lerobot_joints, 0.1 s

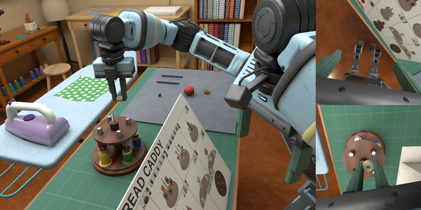R joints -26 126 76 84 107 -106 -34, 528 -388 222, 0 -1 -100, -89 45 0, 21. L joints 144 18 -64 102 -59 114 -83, 362 54 299, 0 0 -100, 0 -100 0, 110. Torso joints 356. Base. Camera 618 301 592, -25 -82 -52, -94 33 -7
{"right_j1.pos": -26.1, "right_j2.pos": 125.5, "right_j3.pos": 76.1, "right_j4.pos": 83.9, "right_j5.pos": 107.3, "right_j6.pos": -105.6, "right_j7.pos": -33.8, "right_grip.pos": 19, "left_j1.pos": 143.6, "left_j2.pos": 17.8, "left_j3.pos": -64.5, "left_j4.pos": 102.3, "left_j5.pos": -58.9, "left_j6.pos": 114.4, "left_j7.pos": -83.4, "left_grip.pos": 100, "t1.pos": 356.3, "forward.pos": 0.0, "left.pos": 0.0, "turn_left.pos": 0.0}

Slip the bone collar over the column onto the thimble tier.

{"right_j1.pos": -27.2, "right_j2.pos": 129.9, "right_j3.pos": 73.6, "right_j4.pos": 78.5, "right_j5.pos": 107.7, "right_j6.pos": -102.3, "right_j7.pos": -35.9, "right_grip.pos": 16, "left_j1.pos": 143.9, "left_j2.pos": 17.6, "left_j3.pos": -64.4, "left_j4.pos": 102.1, "left_j5.pos": -58.8, "left_j6.pos": 114.5, "left_j7.pos": -83.3, "left_grip.pos": 100, "t1.pos": 354.7, "forward.pos": -0.1, "left.pos": 0.0, "turn_left.pos": 0.0}
